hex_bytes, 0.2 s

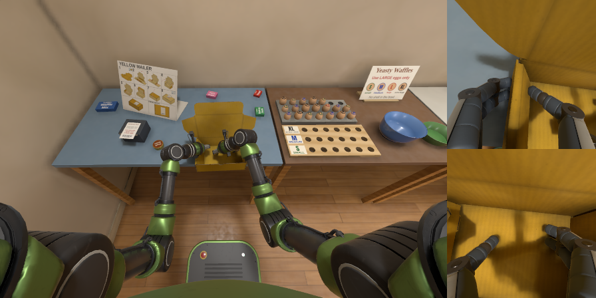R 10 732 498, -5 91 41, 97 -6 24, 75, tips 0 -47 145, 12 45 146, -12 46 147. L -126 721 516, 5 76 64, 99 -13 7, 24, tips 0 18 142, 12 -22 145, -12 -24 145. Base. Camera 1575, 0 82 57, 100 0 0

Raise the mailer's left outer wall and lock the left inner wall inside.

8008008008008008004F28007F580D8008008008008008008067E88318CE8058B0F548007F18018008357F3800836802800800800
